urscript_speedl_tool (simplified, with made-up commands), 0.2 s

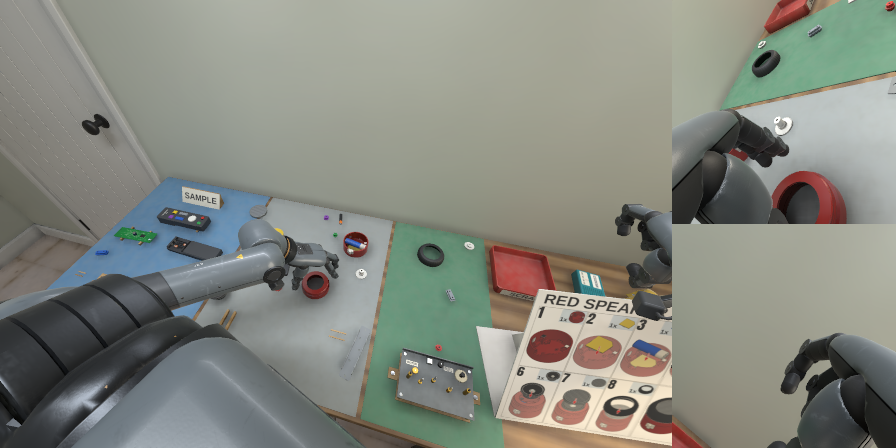R 458 352 261, 28 87 40, 19 -46 87, 26, tips 17 17 108, 27 75 109, 6 44 74, -13 40 67. L -55 640 384, 1 100 0, -91 1 -41, 93, tips 17 8 123, 28 -100 125, 6 -102 125, -13 -40 67. Base. Camera 1515, 0 74 67, 100 0 0

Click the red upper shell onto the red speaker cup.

right: speedl(in_tool([0.000, 0.000, 0.000, 0.00, 0.00, 0.00]), a=5)
right: rq_move(185)
right: set_thumb([0.000, 0.000, 0.000])
right: set_index([0.000, 0.000, 0.000])
right: set_middle([0.000, 0.000, 0.000])
right: set_ring([0.000, 0.000, 0.000])
left: speedl(in_tool([-0.004, 0.001, 0.015, 0.00, 0.00, 0.00]), a=5)
left: rq_move(8)
left: set_thumb([0.000, 0.000, 0.000])
left: set_index([0.000, 0.000, 0.000])
left: set_middle([0.000, 0.000, 0.000])
left: set_ring([0.000, 0.000, 0.000])
set_base([0.000, 0.000, 0.00])
